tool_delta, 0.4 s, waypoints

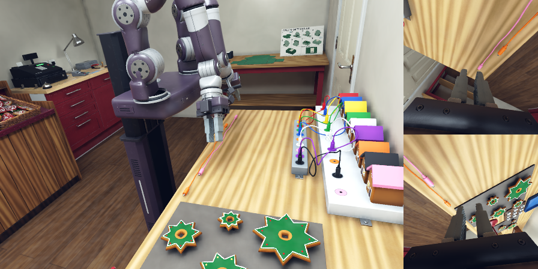R 2 353 703, -3 86 -51, 83 -27 -49, 22. L 114 356 1094, 30 85 43, -95 24 18, 17. Base. Camera 1359, -5 43 90, 99 11 0

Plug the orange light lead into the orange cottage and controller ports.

R442416599513467464500 L517574561487469532500
